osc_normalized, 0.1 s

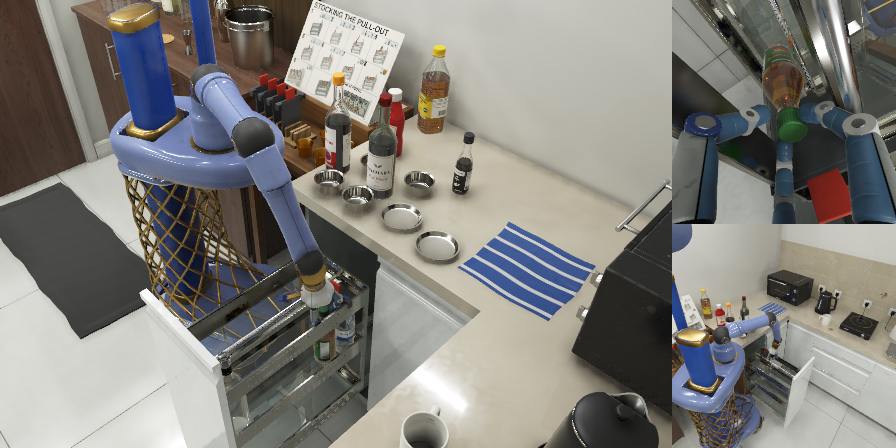R 480 -186 234, 2 24 -97, -16 96 23, 35, tips 0 -23 145, 22 12 146, -24 14 147. Base. Camera 980 -1163 1480, -33 69 -65, 90 43 1

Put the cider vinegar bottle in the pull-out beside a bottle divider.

[-0.002, -0.018, 0.062, 0.000, 0.000, 0.000, 0.40, 0.000, 0.000, 0.000, 0.001, 0.007, -0.004, 0.000, 0.000, 0.000, 0.000, 0.000, 0.000]
